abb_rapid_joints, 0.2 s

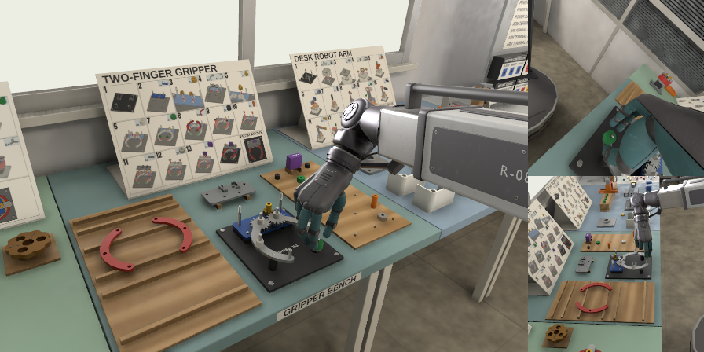R joints 12 77 82 34 -95 -117, 544 -4 59, -1 2 -100, -22 98 2, 31, tips 15 24 122, 24 70 123, 6 71 122, -8 30 71, -17 31 60. Torso joints 637. Base. Camera 83 401 510, 75 -45 -48, -49 -87 5
MoveAbsJ [11.9,77.2,81.8,34.0,-94.6,-117.1], vmax, fine, tool0;
g_MoveTo 31.4;
Set_thumb [15.0,24.2,121.5];
Set_index [23.7,70.5,122.7];
Set_middle [6.0,70.8,122.2];
Set_ring [-8.0,29.6,70.7];
Set_little [-17.4,31.1,60.5];
Set_torso [637.3];
Set_base [0.0,0.0,0.0];

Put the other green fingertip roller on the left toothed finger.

MoveAbsJ [12.9,78.4,77.5,35.5,-92.5,-112.0], vmax, fine, tool0;
g_MoveTo 32.7;
Set_thumb [15.2,24.2,121.5];
Set_index [23.6,71.2,122.7];
Set_middle [6.0,71.4,122.1];
Set_ring [-9.0,31.0,76.9];
Set_little [-17.4,32.0,67.7];
Set_base [0.1,-0.1,0.0];
